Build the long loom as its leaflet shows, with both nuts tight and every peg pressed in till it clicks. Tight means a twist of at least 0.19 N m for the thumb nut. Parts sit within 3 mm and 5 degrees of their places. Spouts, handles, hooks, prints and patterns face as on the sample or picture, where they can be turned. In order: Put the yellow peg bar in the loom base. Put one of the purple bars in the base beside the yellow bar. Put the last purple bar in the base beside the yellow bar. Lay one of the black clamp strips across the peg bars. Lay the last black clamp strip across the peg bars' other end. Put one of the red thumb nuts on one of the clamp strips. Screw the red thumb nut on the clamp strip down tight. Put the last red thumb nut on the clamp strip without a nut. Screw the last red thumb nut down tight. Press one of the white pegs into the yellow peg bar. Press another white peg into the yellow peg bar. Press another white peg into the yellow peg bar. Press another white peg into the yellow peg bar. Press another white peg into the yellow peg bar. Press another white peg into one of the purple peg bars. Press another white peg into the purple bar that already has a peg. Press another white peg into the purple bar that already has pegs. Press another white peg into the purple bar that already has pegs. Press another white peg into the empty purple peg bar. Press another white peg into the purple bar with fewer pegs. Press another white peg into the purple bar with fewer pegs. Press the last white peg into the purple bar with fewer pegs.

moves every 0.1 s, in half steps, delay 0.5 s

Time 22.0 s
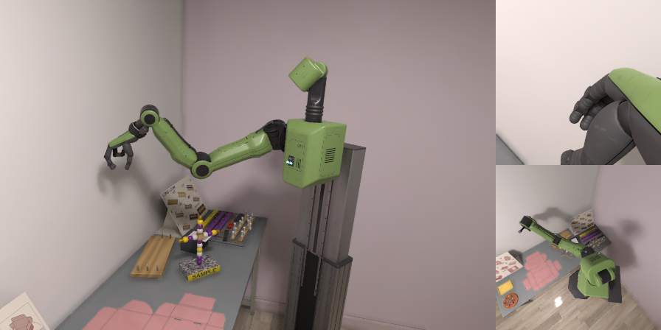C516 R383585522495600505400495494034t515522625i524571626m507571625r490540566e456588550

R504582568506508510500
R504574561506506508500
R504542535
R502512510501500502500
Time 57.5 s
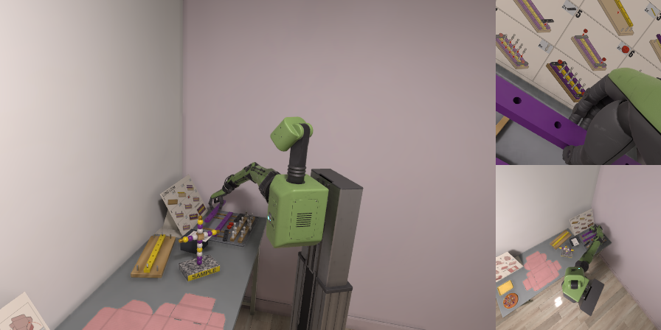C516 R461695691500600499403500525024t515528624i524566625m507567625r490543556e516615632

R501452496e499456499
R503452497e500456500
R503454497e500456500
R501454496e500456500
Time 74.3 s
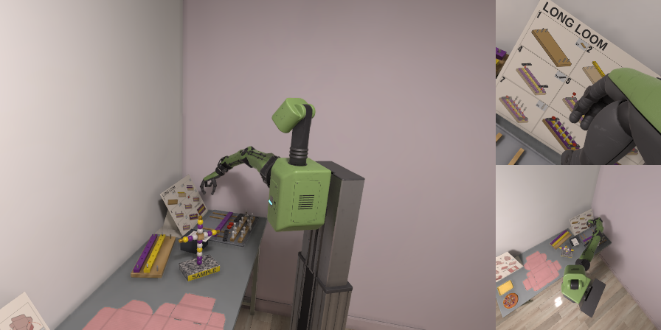C516 R449667685498600491401499514034t515523624i524571625m506571625r490540566e509594631

R537528505503506497500
R517512502
hold
hold
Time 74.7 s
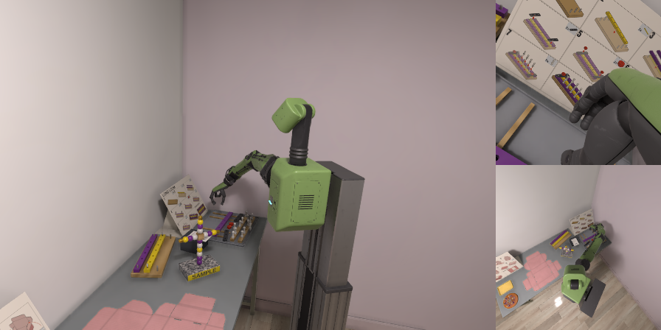C516 R466686688505600496403506522034t515523624i524571625m506571625r490540566e516599632

R500498500
hold
R501504499
R500516500e500514500
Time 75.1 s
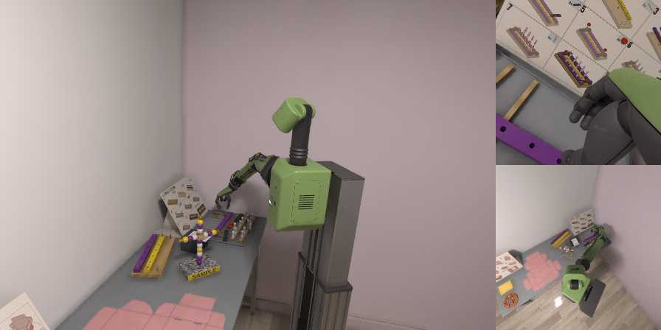C516 R473691688507600498403507525034t515523624i524571625m506571625r490540566e521602633

R500532500e500532500
R499544501e500544500
R499552501e503546500
R499556501e506548500
R499550501e503546500
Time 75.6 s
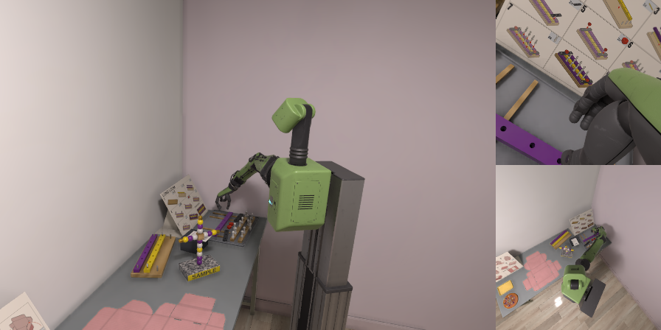C516 R473692688507600498403507525034t515523624i524571625m506571625r490540566e521602633

R499546501e500544500
R500542503e500542500
R500532503e497538500
hold
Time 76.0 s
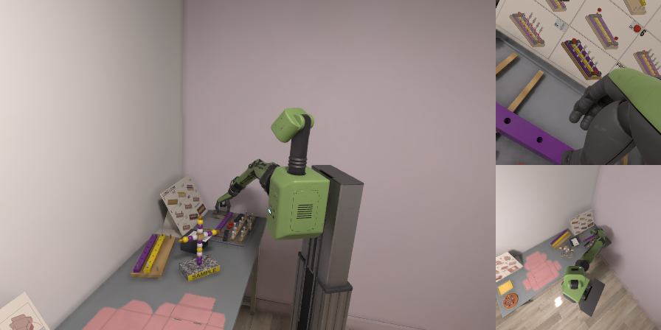C516 R473702688507600498404507526034t515523624i524571625m506571625r490540566e522611633

hold
R500498497
hold
hold
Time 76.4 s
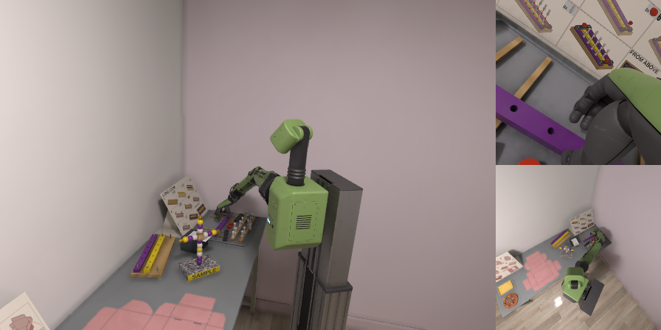C516 R473712688507600498404507525034t515523624i524571625m506571625r490540566e522621633

R500508500502500504500
R501514501503500508500
R503516500503500511500
R501516499502500510500
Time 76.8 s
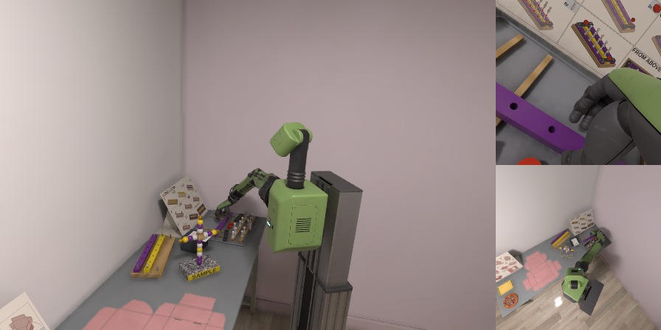C516 R473713688507600498403507525034t515523624i524571625m506571625r490540566e521623633

hold
R500504500501500501500
hold
Rt500505500i500495500m500495500
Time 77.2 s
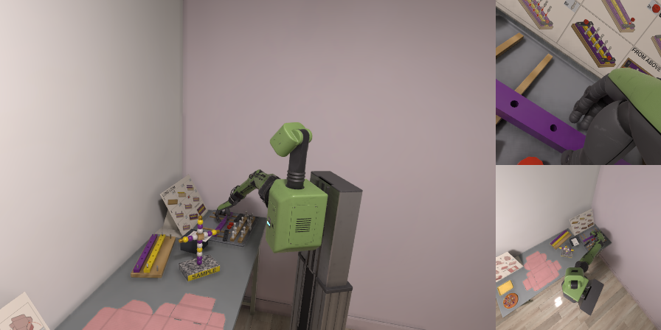C516 R473715689503600499403503525034t515523624i524571625m506571625r490540566e523625633

hold
Rt500505500i500495500
Rt500499500i500495500m500495500
Rt500502500i499499500m500499500
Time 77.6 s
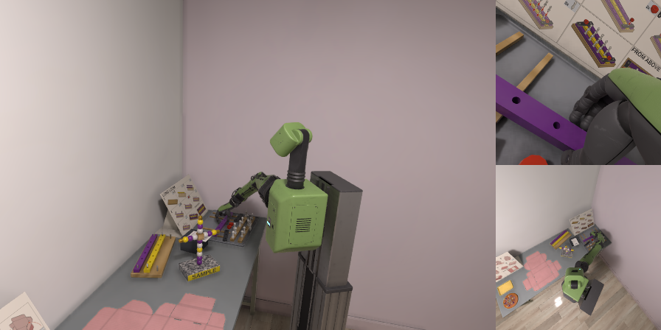C516 R473717689499600500403499525034t515523624i524571625m506571625r490540566e525628632

Rt501507498i499497499m500498499r500500499
Rt501514497i499497499m500498499r500500497
Ri499496498m500496498
Rt501512497i499494498m500494498r500500497
Rr500500497
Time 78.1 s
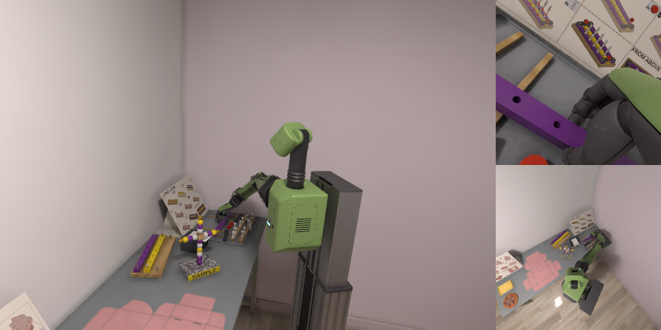C516 R473717689499600501403499525026t515525625i524566626m506566625r490540566e525628632

hold
Rr500500497
hold
R499496499r500501497
R499486499e500488500
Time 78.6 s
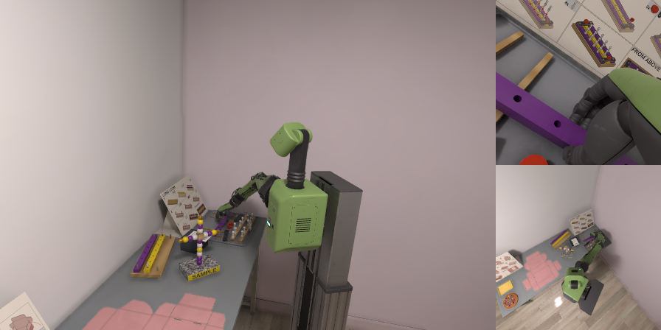C516 R473717689499600501403499525024t515528624i523567625m506567625r490540563e525628632

R500472500e500474500
R501460499r500501498e500464500
R503450497e499456501
R501440499e496452502
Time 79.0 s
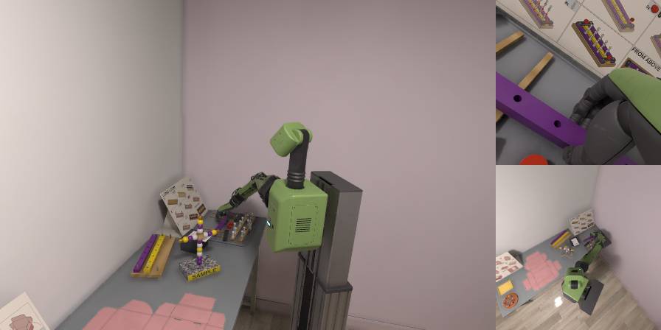C516 R473717689499600500403499525024t515528624i523567625m506566625r490540559e525628632

R500446497t500511497i500494499r500502499e497454500
R501452496e500456500
R501452496e500458500
R503450497e500456500
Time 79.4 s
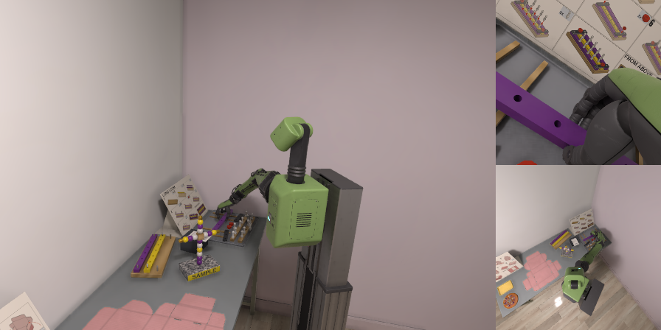C516 R473710689499600500403499525024t515528624i523567625m506566625r490542557e525623632

R501454496e500458500
R501454496e500458500
R501454496e500458500
R503452497e500458500
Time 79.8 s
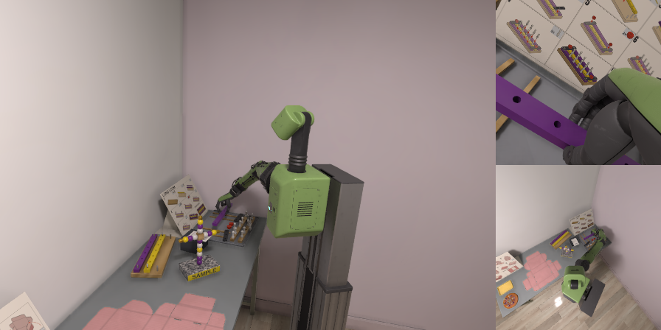C516 R473699689500600499403500525024t515528624i524566625m507567625r490544555e524613632

R501456496e501458499
R501466496e504464498
R501480496501500501500e504478498
hold
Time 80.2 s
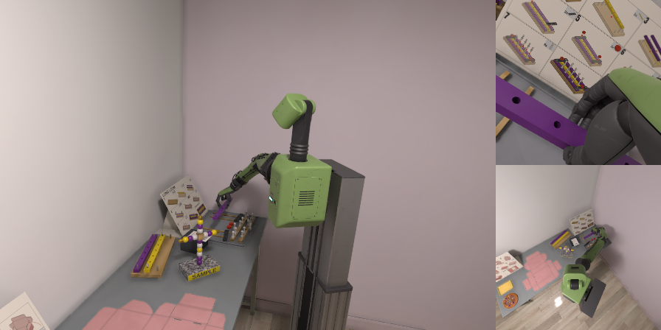C516 R473689689500600499403500525024t514528624i524566625m507567625r490544555e524603632

hold
hold
R499498501
hold
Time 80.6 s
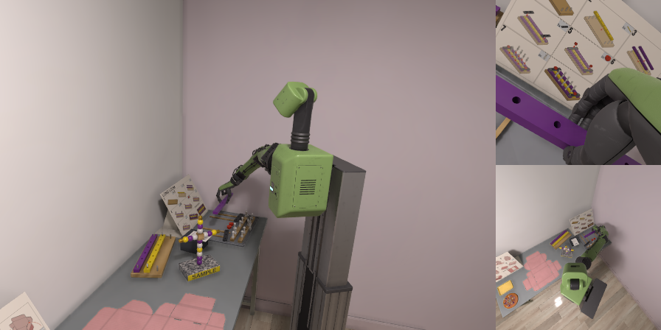C516 R473681688499600500403499525024t514528624i524566625m507567625r490544555e525593632

R500494500t502511498
R500482500e499484501
R500466500e500466500
R501452499e499456501
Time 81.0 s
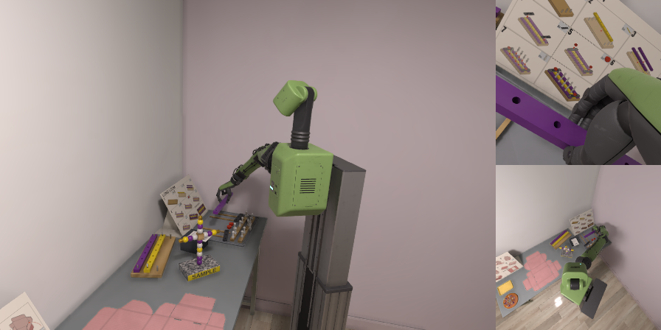C516 R473681688499600500403499525024t514528624i524566625m507567625r490544555e525592632

R501450496e499454501
R500456497e500456500
R501468499e500466500
hold
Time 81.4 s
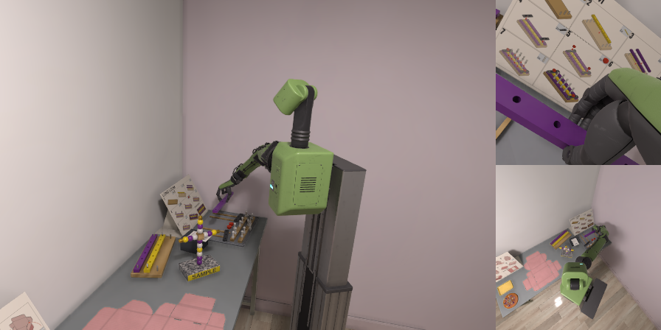C516 R473678689499600500403499525024t515527625i524566625m507566625r490544555e525591632

hold
hold
hold
hold
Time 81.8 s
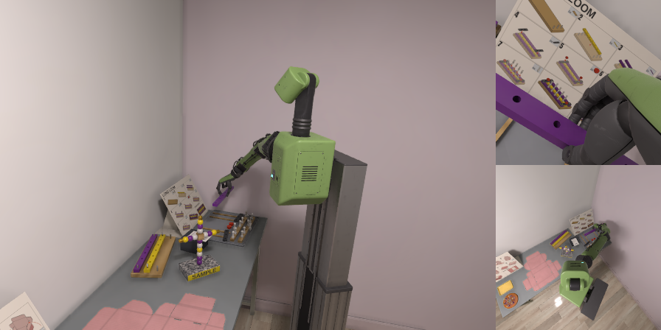C516 R473668688499600500403499525024t515527625i524566625m507566625r490544555e525581632

R486488498
R466476495500498503500
R443464490500496503500
R425454487502494504500
R415446483502492504500
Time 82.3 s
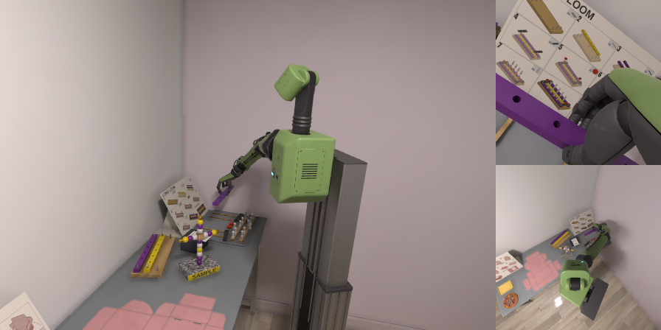C516 R473668688499600500403499525024t515527625i524566625m507566625r490544555e525580632

R412442480503492506500
R412442477503492506500
R413442473503492506500
R414444468503492506500
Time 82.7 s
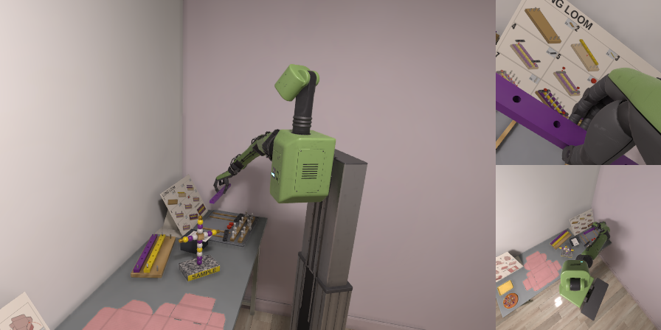C516 R466664688498600500403498523024t515527625i524566625m507566625r490544555e522577632

R414444463502494507500
R415448456502494507500
R419450448502494507500
R422458440500492506500
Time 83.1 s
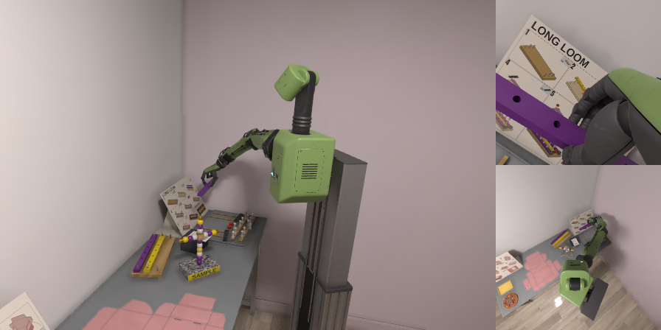C516 R446652683494600501402494517024t515527625i524566625m507566625r490544555e512569632

R427466431500492503500
R431476421500492503500t500512497
R440484413499490501500
R449496405500490500500
